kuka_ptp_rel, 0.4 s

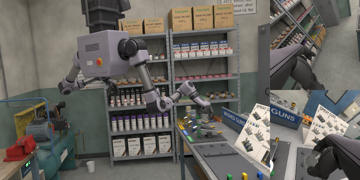R joints 1 15 100 -21 -94 78, 410 -455 193, -1 1 -100, 18 -98 -1, 37, tips 15 20 124, 23 72 125, 5 72 125, -12 43 55, -28 40 51. L joints -15 48 137 27 -76 34, 400 362 322, 0 0 -100, -100 0 0, 96, tips 15 12 123, 26 -105 124, 5 -106 125, -16 -106 122, -40 -102 103. Torso joints 694. Base. Camera -932 -1012 583, 76 64 -13, 64 -77 -8

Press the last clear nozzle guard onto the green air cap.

R: PTP_REL {A1 11.64, A2 -11.30, A3 -8.28, A4 -11.42, A5 -1.60, A6 -4.06}
R: GRIP(22.0)
L: PTP_REL {A1 -0.08, A2 -0.01, A3 0.05, A4 -0.04, A5 0.01, A6 0.03}
